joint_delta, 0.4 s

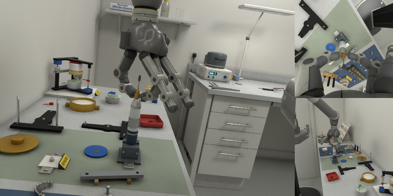R joints 58 34 62 124 -54 57 -143, 478 -33 1026, -5 2 -100, -92 39 5, 20, tips 0 -23 158, 30 125 157, 0 21 160, -30 124 157. Torso joints 852. Camera 293 502 1181, 28 -92 -26, -94 -32 13

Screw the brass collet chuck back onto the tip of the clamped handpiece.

R500500500500501500502489t500505500i500500500m500494500r500500500
